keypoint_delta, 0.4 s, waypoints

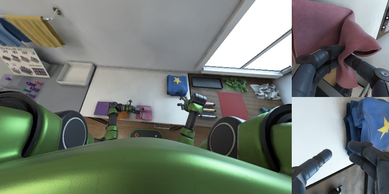R 312 792 306, -6 81 59, 4 -59 81, 27, tips 0 -22 146, 12 21 147, -12 21 147. L -48 866 239, 78 62 -5, 62 -78 -4, 0, tips 0 12 143, 12 -4 146, -12 -4 146. Base. Head 3 66. Camera 1701, 0 91 41, 100 0 0

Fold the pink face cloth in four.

R501500500499498504499503496i500500500m500500500 L495506500502498499502498499t500480490i500519490m500519490 B500500500
